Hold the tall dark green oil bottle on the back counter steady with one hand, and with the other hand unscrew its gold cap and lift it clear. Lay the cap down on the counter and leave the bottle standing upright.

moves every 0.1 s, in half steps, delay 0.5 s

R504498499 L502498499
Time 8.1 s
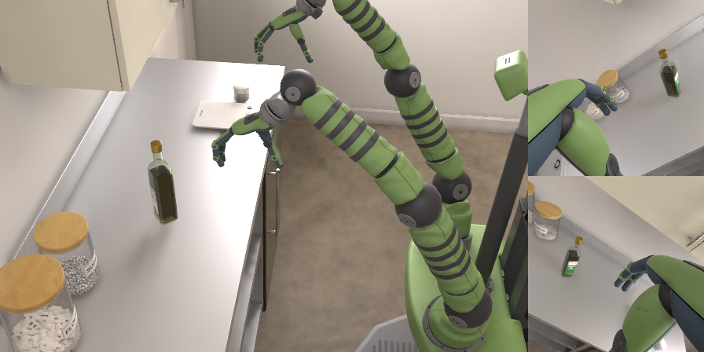C540 R512729647500600500401500513118t515472641i523610644m506610644e597746646 L489742547500600500599500487118t515527641i523390644m506390644e583744512

hold
R502500499e510492511 L502500499e503494495
Re522484522 L504500499e507486489
Re531474532 Le512478486
Re533470531 Le514474485
Re538466532 Le515470482
Re540460531 Le518464479
Re542456531 Le518460477
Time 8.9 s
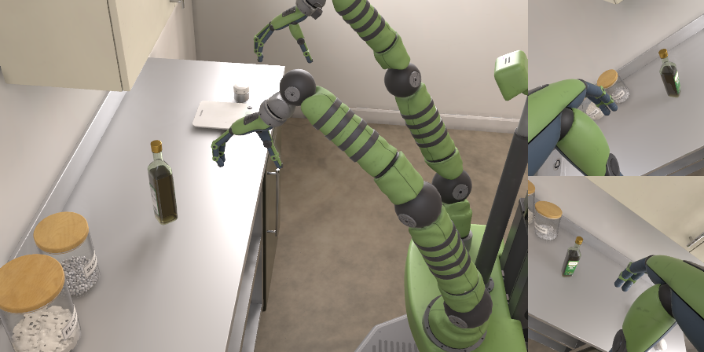C540 R512729647500600500401500513118t515472641i523610644m506610644e598745648 L489742547500600500599500487118t515527641i523390644m506390644e583743511

Re543452528 Le520454477
R504500499e542450526 L502500499e520452477
Re542446524 Le520448477
Re540444520 Le520446479
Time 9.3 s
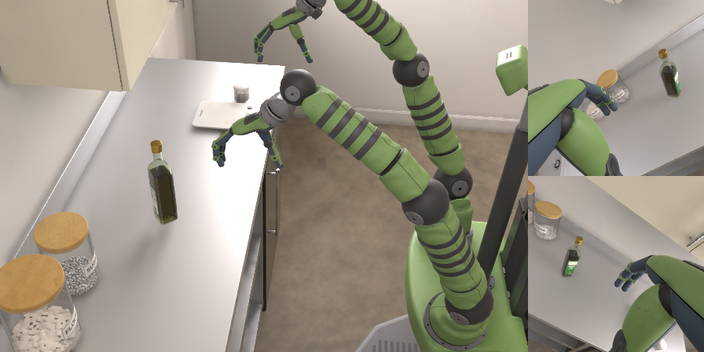C540 R512729647500600500401500513118t515472641i523610644m506610644e603741652 L489742547500600500599500487118t515527641i523390644m506390644e586739509

Re539442517 Le518444479
Re537442515 Le517444482
Re533442512 Le515444482
Re531444511 Le513446483
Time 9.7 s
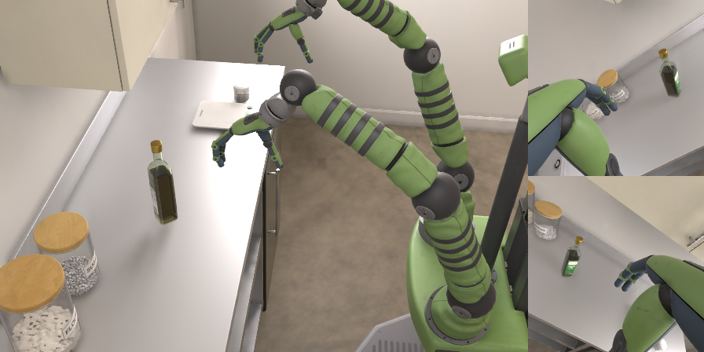C540 R512729647500600500401500513118t515472641i523610644m506610644e610733657 L489742547500600500599500487118t515527641i523390644m506390644e589731505

Re528444508 Le512446486
Re526446508 Le511446488
Re523446507 Le511446488
Re521446506 Le509448489
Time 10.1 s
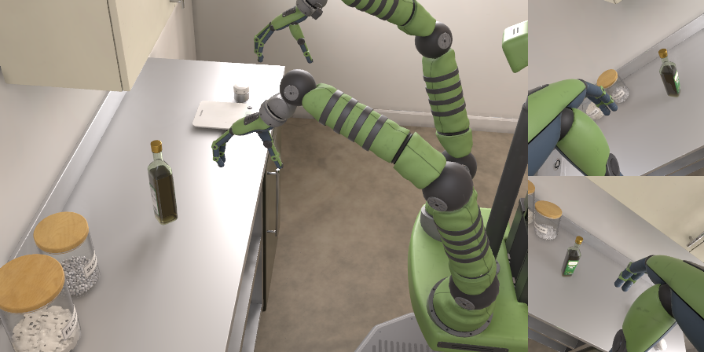C540 R512729647500600500401500513118t515472641i523610644m506610644e617722660 L489742548500600500599500487118t515527641i523390644m506390644e593722501

Re520446504 Le508448491
Re518446503 Le506448492
Re516446503 Le506448492
Re513450502 L504498499e504452494
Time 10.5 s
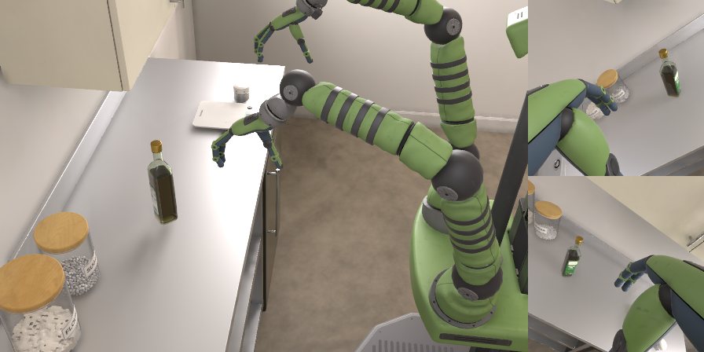C540 R512729647500600500401500513118t515472641i523610644m506610644e623712662 L489742547500600500599500487118t515527641i523390644m506390644e595712499

Re511458503 Le503458495
Re507464502 Le501464497
R502496499e505470503 L502496499e499470498
Re504474501 Le499474498
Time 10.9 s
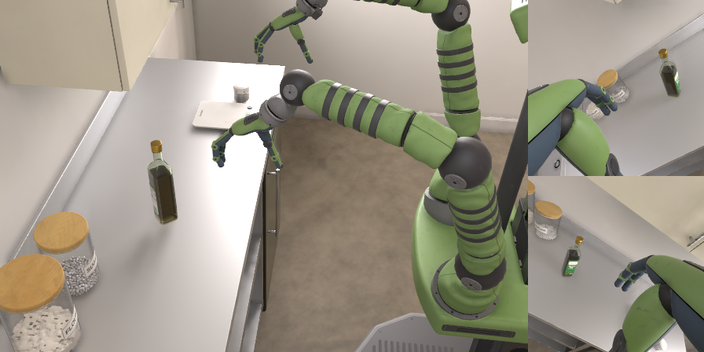C540 R512729647500600500401500513118t515472641i523610644m506610644e627703662 L489742547500600500599500487118t515527641i523390644m506390644e597702497

hold
R504496499e503484501 Le500484500
Re503488501
hold
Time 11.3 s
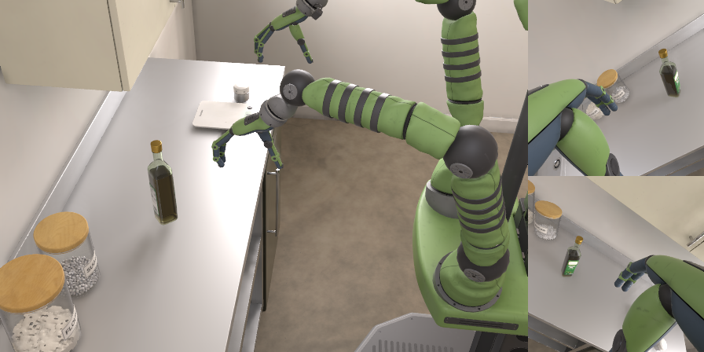C540 R512729647500600500401500513118t515472641i523610644m506610644e629694663 L489742547500600500599500487118t515527641i523390644m506390644e597694496

hold
hold
hold
Rm500499500
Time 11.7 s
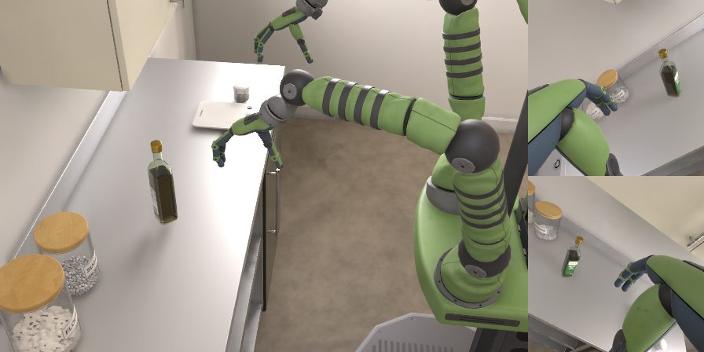C540 R512729647500600500401500513118t515472641i523610644m506610644e630691663 L489742547500600500599500487118t515527641i523390644m506390644e598691496

Ri497500500m499482499
Ri495500500m498446483
Ri493500500m500431455
Rm502447442
Ri497500500m502477462
hold
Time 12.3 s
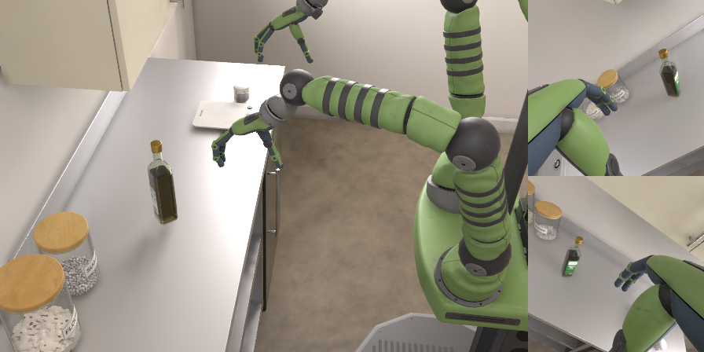C540 R512729647500600500401500513118t515472641i523610644m506610644e630689663 L489742548500600500599500487118t515527641i523390644m506390644e598689496

Rm500499493
hold
R501500497499498503500t500506502i500494500 L500502500501502502500t500496502i500505500m500505500
R496502495498496507500t500511502i500489500 L497508503503504503500t500490503i500507501m500504500
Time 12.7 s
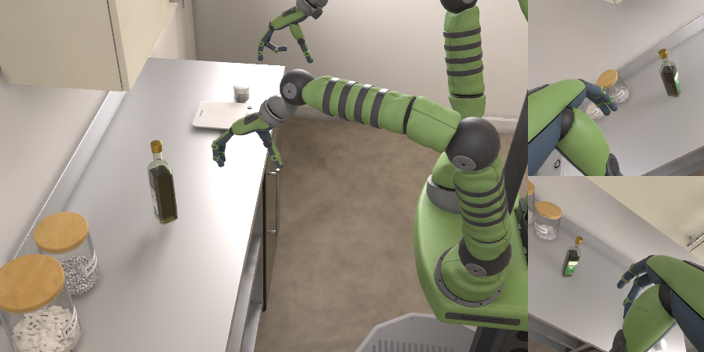C540 R512729647500600500401500513087t515472641i516610644m506539601e630689663 L489742548500600500599500487118t515527641i523390644m506390644e598689496

R487508487496492514500i500488500 L490520509508508504500t500499500i500501500m500502500
R478516478494486521500t500508503i500488500 L481534519511512507500t500501500i500501500m500501500
R470522472492482526500t500510501i500488500 L475546525516516510500m500501500
R465526471491482530500t500509500i500488500 L471554526516516511500
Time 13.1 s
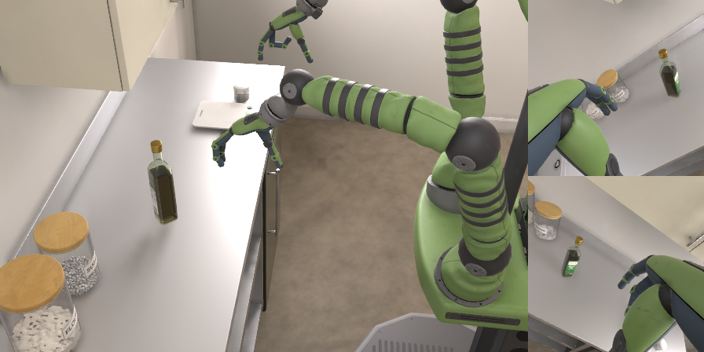C540 R512729647500600500401500513085t515472641i515610644m506534582e630689663 L489742548500600500599500487118t515527641i523390644m506390644e598689496

R465526471490484533500t500505498i500488500 L471554526519516513500
R467526469490484533500t500503499i500489500 L471554526519514513500
R465526469487486532500t500501497i500495500 L471552526521512512500
R463526472487488532500t500508499i500496500 L469552527521510512500
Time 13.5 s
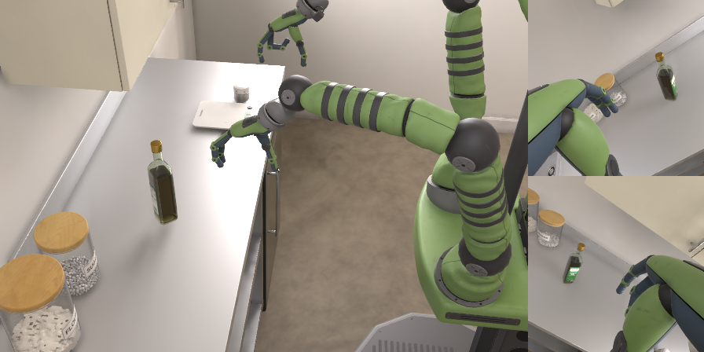C540 R509730645493600498401493509067t515483644i515597644m506534581e632689663 L487745549498600503598503482115t515524642i523394644m506393644e597690495

R463528472487490532500t500509501 L469552527521510512500
R465528469487492532500t500512502 L471552526521510512500
R465528469485492530500t500509502i500489498m500500498 L470552524523508512500
R463528470485494530500t500501500i500499500m500499500 L472550524525504511500
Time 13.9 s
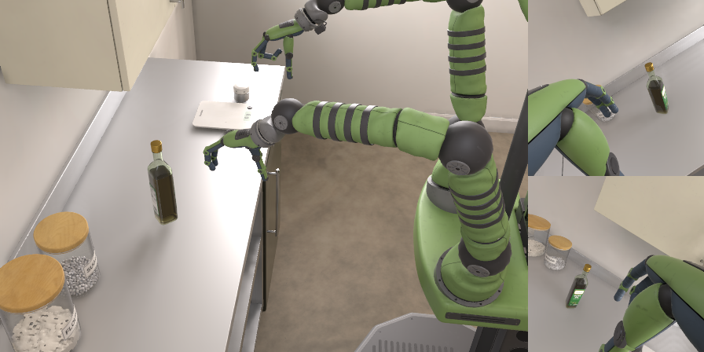C540 R502735639475596490403475499054t515489645i515581644m506534581e634689664 L481755555492599514596512474114t515524642i523395644m506394644e593691494

R460530475482498529500t499505501i500497500m500499500 L472550524525502511500
R462530474480500530500t499501500i500506501 L473548526527502510500
R462528473478500528500 L472550524527502510500
R462530473476502529500 L472548524530500509500
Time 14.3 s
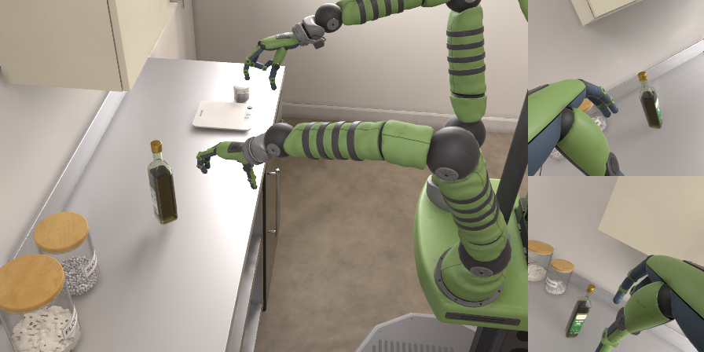C540 R493741633457588480411455495039t516501645i515577644m506534581e632690665 L474766562485595529592524469114t515524642i523395644m506394644e585695492

R462530473473502528500 L472546524532498508500
R462532473468506525500e428536524 L474544523533496506500
R465530476466506524500e425540522 L475542521533494504500
R465528478463508521500 L477540520532492502500
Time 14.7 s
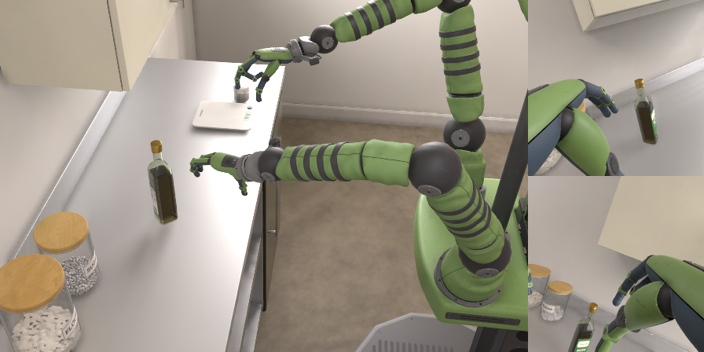C540 R485745628442576470421439500036t515504646i515575644m506534581e624693670 L468775567480588543590534472114t515524642i523395644m506394644e575703485

R469528483461510517500 L479538519532492502500
R471526482460510513500 L481536519534492500500
R474524483461510511500 L482532516534490500500
R475520483461512509500 L484530516533490498500
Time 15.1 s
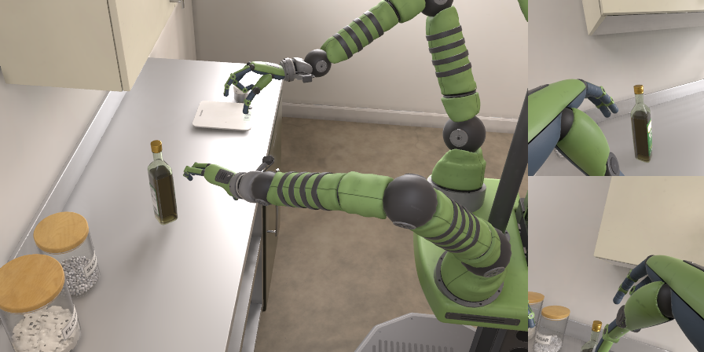C540 R478750623432562461430429511037t515503646i515577644m506534581e615698674 L463782571476579557588542479114t515524642i523395644m506394644e567713478

R476520485463514508500 L487528517530490496500
R476520485462514506500 L486530515530488496500
R474522485463516504500 L486528515528488497500
R474522483463518502500 L486528515528488495500
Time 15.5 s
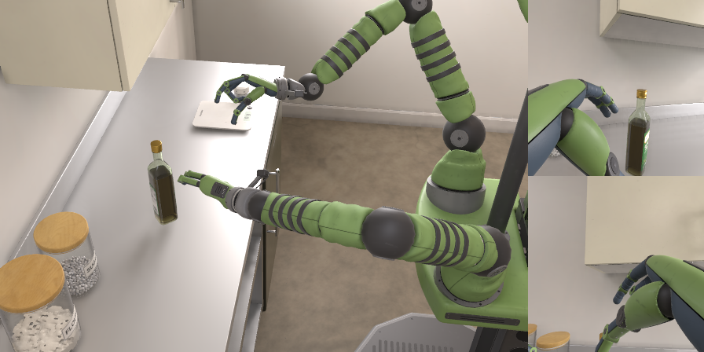C540 R470754619423541452440428534037t515503646i515577644m506534581e600707678 L458789576472564571589545494114t515524642i523395644m506394644e555731469

R474522483463522502500 L487526517528488495500
R473522481464524499500 L485526518527486493500
R473522481465526497500 L485526520525484494500
R471522482467528494500 L485526520525484494500
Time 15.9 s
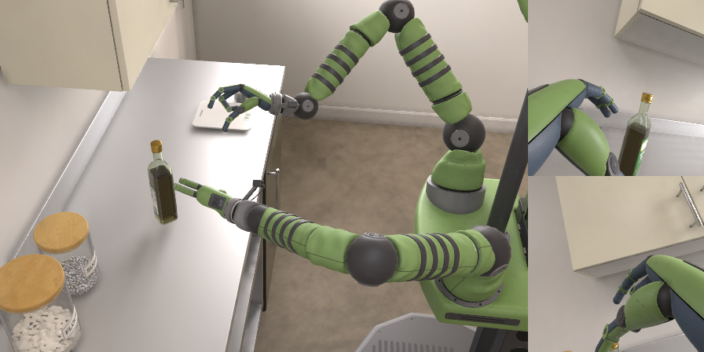C540 R465758616417526450446436555037t515503646i515577644m506534581e589715679 L455794579468550580590543509114t515524642i523395644m506394644e549744467

R471522482468530492500 L488528521525484492500
R471520482469530489500 L485528520525484492500
R471518482471532488500 L486526521522482491500
R472516484472534486500e449540454 L484526522522480491500
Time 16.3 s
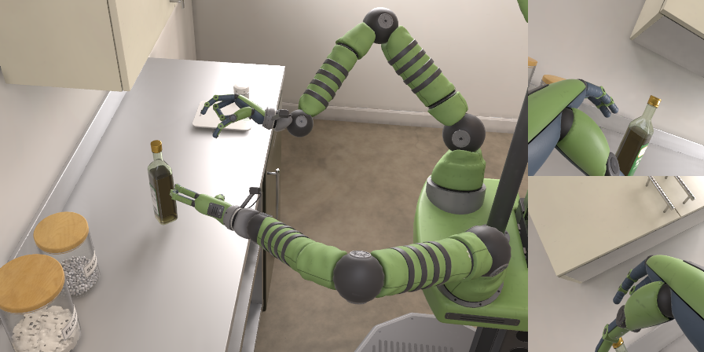C540 R460761614412516456454449572037t515503646i515577644m506534581e581721676 L452798582464539585590538521114t515524642i523395644m506394644e545753467

R472518486474534485500 L485524526522480491500
R473516488477534482500 L483526526522480489500
R475514489479534482500 L481524527520478489500
R476510491481536479500 L481524527519478487500
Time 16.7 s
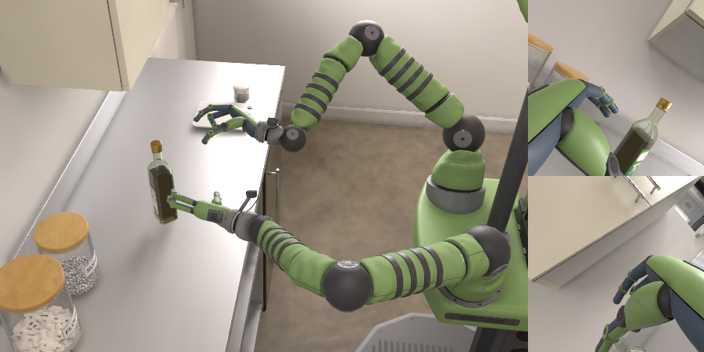C540 R454765611406513469466467588037t515503646i515577644m506534581e571727670 L448802586457528586589529535114t515524642i523395644m506394644e540763470

R479510492483534480500 L483522526517478486500
R481508494486530482500 L483520526515478487500
R488506495489524487500 L487516523511482490500
R493504498492516490500 L491510518508486493500
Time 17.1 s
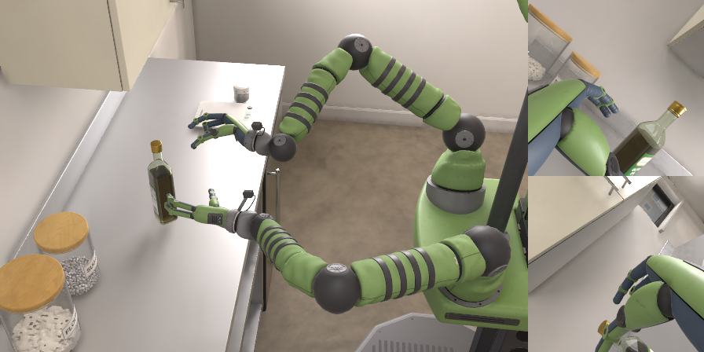C540 R448769610403518486483485597037t515503646i515577644m506534581e563734661 L445807590448519583585518549114t515524642i523395644m506394644e536772476

R498502501496510493500 L497504509504492494500
R500498500
hold
L503498501
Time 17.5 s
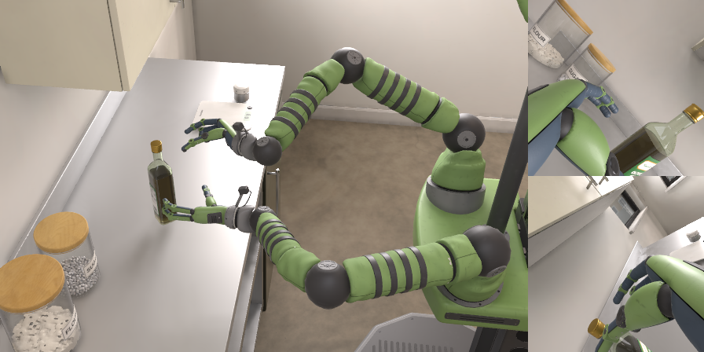C540 R444771609404529504503496600037t515503646i515577644m506534581e557738651 L440811594439515578579505561114t515524642i523395644m506394644e533778485

hold
hold
hold
hold
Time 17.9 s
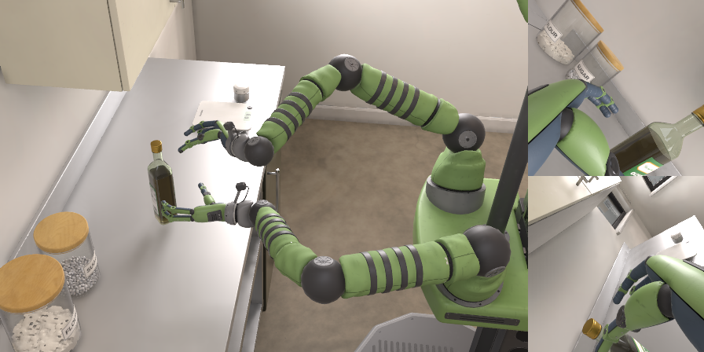C540 R443772609407535510510500599037t515503646i515577644m506534581e555740646 L439812596434514574575500566114t515524642i523395644m506394644e531780489

R504496501 L503496501
hold
R505496503
L504496501
R503496501
hold
R500498500 L501498502t500496501i500502500m500503500
R492502502 L491500511t500494501i500504500m500505500
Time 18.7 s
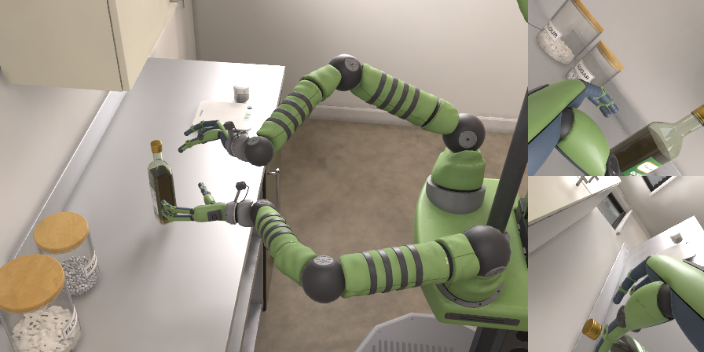C540 R443772609407535510510500599037t515503646i515577644m506534581e555740646 L439812596434514574575500566114t515524642i523395644m506394644e531780490

R482506502 L481504525501498502500i500504500m500505500
R466512505 L466508545501496502500t500496500i500504500m500505500
R453518505 L454510559t500497499i500504500m500505500
R445520505499500503500 L446510566500496500500i500504500m500505500
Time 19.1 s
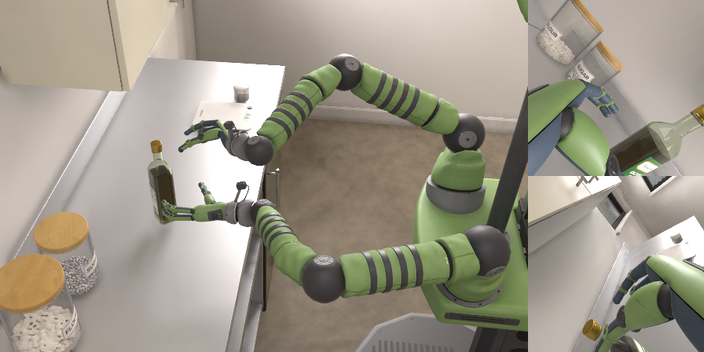C540 R443772609407535510510500599037t515503646i515577644m506534581e555740646 L439812596434514574575500566114t515524642i523395644m506394644e531780489

R442520504 L446512566500496500500t499498502i500504500m500505500
R447518507 L453510557t500494500i500504500m500505500
R456516506 L461506547t500494500i500505500m500505500
R469510502 L473502532i500505500m500505500
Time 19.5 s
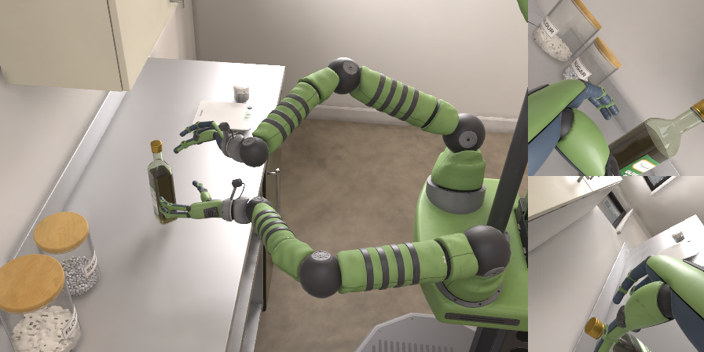C540 R438774610407535510511500599037t515503646i515577644m506534581e554742645 L434813601433514573574500567102t515517643i523400644m506401644e530782494

R480506502 L483500520i500505500m500505500
L494500508i500505500m500505500
R496500501 Lt500495498i500505500m500505500
R492502501 L503502501i500505500m500505500
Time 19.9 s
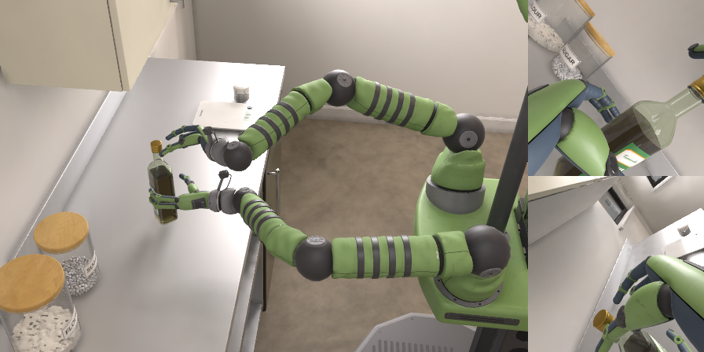C540 R428778611406534510511500599037t515503646i515577644m506534581e550748639 L425816612432514572573500568091t515512644i523405644m506407644e528785510

R484506501 L503506501t500496501i500505500m500499500
R480506502 L503510501t500495501i500505500m500499500
R482506502 L503510501t500495501i500500499
Lt500495501i500499500
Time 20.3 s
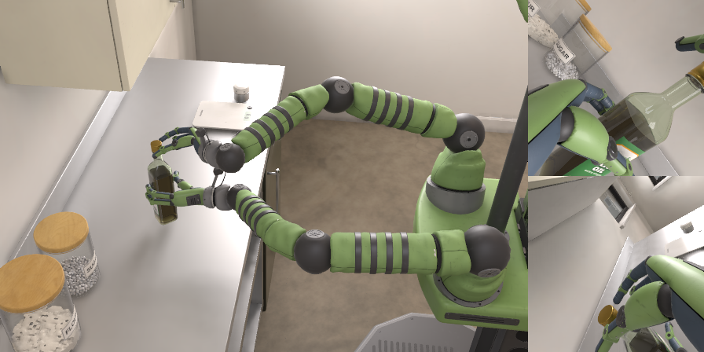C540 R424779611406534510511500599037t515503646i515577644m506534581e549752636 L421816616432514572573500568083t515510643i523412644m506413644e528787517

Lt500486503i499511499m500506499
Lt500470504i498524496m500512498
Lt501455503i497533492m500517496
hold
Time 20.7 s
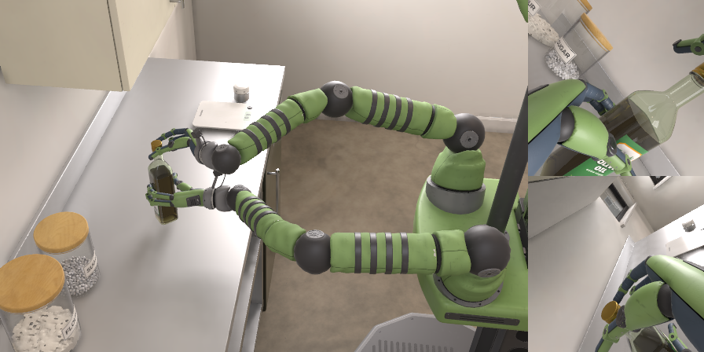C540 R421780611406534510511500599037t515503646i515577644m506534581e548754633 L421817616432514572573500569075t515505644i523416644m506413644e529788518

Lt501456501i497535491m500519496
Lm500520495
R502498499
hold
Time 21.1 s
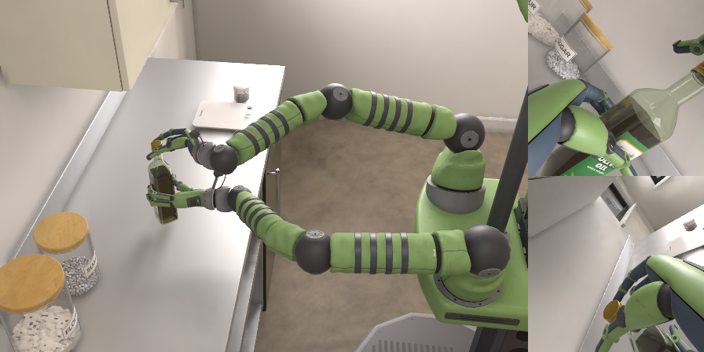C540 R420781611406534510511500599037t515503646i515577644m506534581e548755632 L421818616432514572573500569068t515499646i523416644m506415644e529788518

R501498497
hold
hold
hold
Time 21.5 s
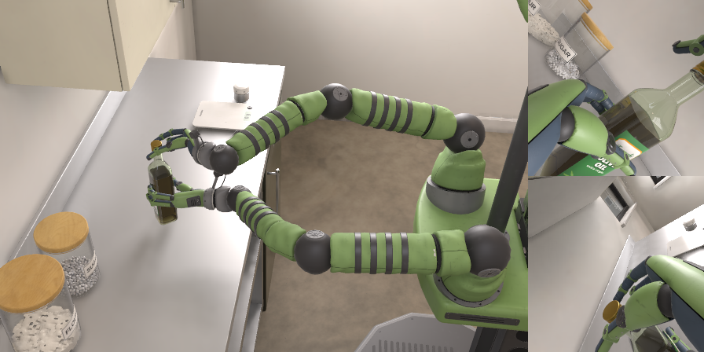C540 R420781611406534510511500599037t515503646i515577644m506534581e548755632 L421818616432514572573500569060t515491649i523416644m506415644e529788518

R501500504t500502500i500497500
R500500506t500505500i500495500
Ri500495500
Rt500505501i500495500
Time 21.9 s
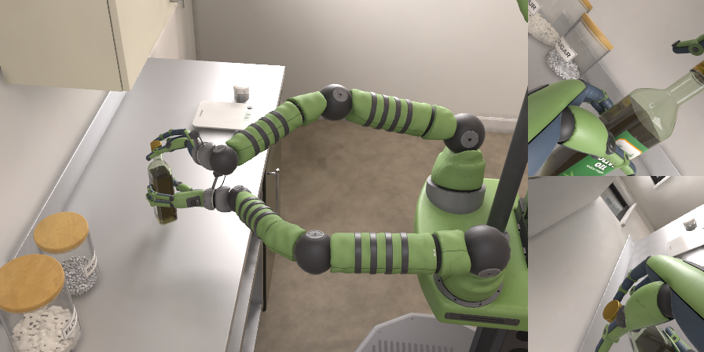C540 R419781611406534510511500599037t515503646i515577644m506534581e548756631 L421818616432514572573500569060t515491649i523416644m506415644e529788518

Rt499505500i500495500
Rt499505500i500495500
R502498499i500495500 Lt500464498m499519496
Rt499501500i500495500
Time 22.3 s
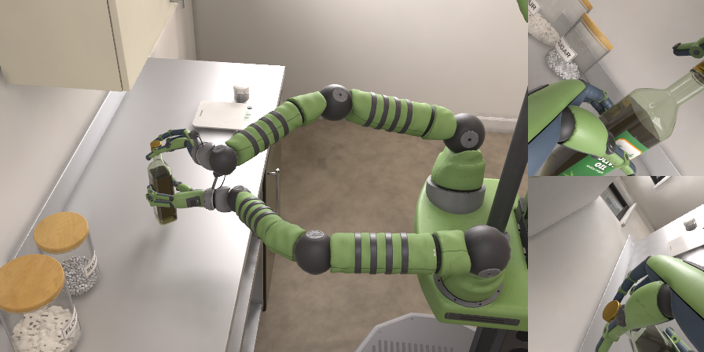C540 R419781611406534510511500599033t516506646i515574644m506534581e548756632 L421818616432514572573500569060t515491649i523416644m506415644e529788518

R501500497t499499500i500495500
R499500496t499517501i501486495m500499498
R498500494t501537500i503471488m501500496 Lt501463499
R498500492502498499500t502551496i505460479
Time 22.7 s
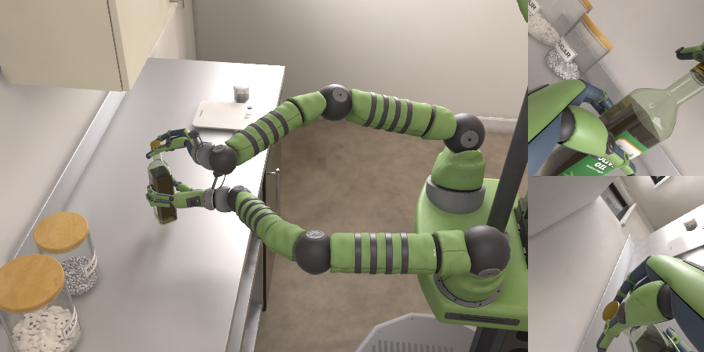C540 R419781612406534510511500599025t516511646i515568644m506534581e548756632 L421818616432514572573500569060t515491649i523416644m506415644e529788518

R498498492500492500500t502544495i504460478m501500496
R500498494500484500500t502542493i504456476m500500496
R501500497497472499500t502538493i505458478m500500496e506486563
R504500499497462499500t503537494m500500496 Lt502463500
